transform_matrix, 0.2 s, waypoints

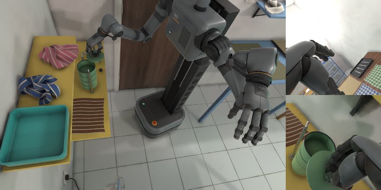R 562 -207 229, 0 1 -100, 100 -3 0, 17, tips 16 31 123, 25 64 124, 6 65 124, -14 59 121. L 357 579 579, 36 35 -86, -61 -61 -50, 96, tips 17 13 122, 29 -106 123, 6 -107 125, -18 -107 121. Base. Camera 768 619 1026, -36 -45 -82, -88 45 14
right matrix: 0.027 1.000 -0.002 0.562 1.000 -0.027 0.008 -0.207 0.008 -0.002 -1.000 0.229; gripper: 0.017; thumb: 0.016 0.031 0.123; index: 0.025 0.064 0.124; middle: 0.006 0.065 0.124; ring: -0.014 0.059 0.121
left matrix: 0.705 -0.612 0.358 0.357 -0.709 -0.611 0.352 0.579 0.003 -0.502 -0.865 0.579; gripper: 0.096; thumb: 0.017 0.013 0.122; index: 0.029 -0.106 0.123; middle: 0.006 -0.107 0.125; ring: -0.018 -0.107 0.121
base: 0.000 0.000 0.000

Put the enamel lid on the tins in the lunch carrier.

right matrix: 0.004 1.000 0.000 0.572 1.000 -0.004 0.008 -0.188 0.008 0.000 -1.000 0.230; gripper: 0.002; thumb: 0.020 0.055 0.113; index: 0.024 0.048 0.119; middle: 0.006 0.056 0.121
left matrix: 0.705 -0.612 0.358 0.357 -0.709 -0.611 0.352 0.579 0.004 -0.502 -0.865 0.579
